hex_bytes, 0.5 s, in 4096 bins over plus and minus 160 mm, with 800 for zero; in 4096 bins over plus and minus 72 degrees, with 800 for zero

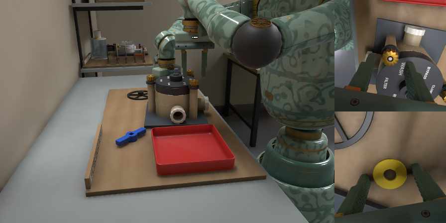R -5 348 1031, 0 100 0, 75 0 66, 65. L 78 195 798, 1 100 1, -100 1 3, 45. Base. Camera 372, -1 37 93, 100 2 0

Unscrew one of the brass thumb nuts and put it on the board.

80980560080080080067D7FE80491780080080097E800800800
